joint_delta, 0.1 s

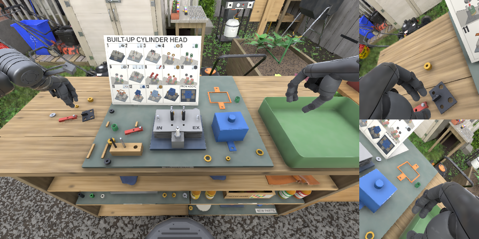R joints 143 81 -113 123 95 -76 28, 367 -318 241, 0 0 -100, 96 27 0, 28, tips 15 25 125, 24 68 125, 6 69 125, -10 40 66, -21 39 59. L joints 97 69 -91 96 64 -68 51, 517 422 117, 0 0 -100, -95 -33 0, 20, tips 15 -29 124, 24 -64 125, 6 -64 126, -10 -40 66, -21 -39 60. Torso joints 271. Base. Head 0 45. Camera 71 -2 494, 68 0 -73, 0 -100 0

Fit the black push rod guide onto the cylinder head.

R503511501495497493491499t500500500i500500500m500499500r500500500l500500499 L489475462458470535548501t500500500i500500500m500500500r500500500l501500500 T501 B500500500
